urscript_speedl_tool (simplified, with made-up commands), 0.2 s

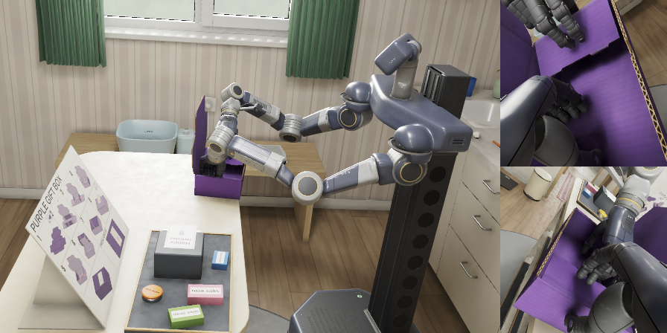R -15 842 1877, -2 96 -27, -7 -27 -96, 47, tips 15 17 124, 24 78 125, 6 79 125, -10 40 66, -21 39 59. L -50 889 1738, -1 100 0, 21 0 -98, 50, tips 15 -14 125, 21 -79 125, 4 -79 125, -13 -80 122, -27 -82 109. Base. Camera 1747, 3 43 90, 100 -7 0

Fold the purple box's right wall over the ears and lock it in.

right: speedl(in_tool([-0.001, -0.006, 0.015, 0.33, 0.02, 0.01]), a=5)
right: rq_move(133)
right: set_thumb([-0.004, 0.006, 0.000])
right: set_index([0.002, -0.005, 0.001])
right: set_middle([0.001, -0.011, 0.002])
right: set_ring([0.000, 0.000, 0.000])
right: set_little([0.000, 0.000, 0.000])
left: speedl(in_tool([0.000, 0.000, 0.000, 0.00, 0.00, 0.00]), a=5)
left: rq_move(121)
left: set_thumb([0.000, 0.000, 0.000])
left: set_index([0.000, 0.000, 0.000])
left: set_middle([0.000, 0.000, 0.000])
left: set_ring([0.000, 0.000, 0.000])
left: set_little([0.000, 0.000, 0.000])
set_base([0.000, 0.000, 0.00])
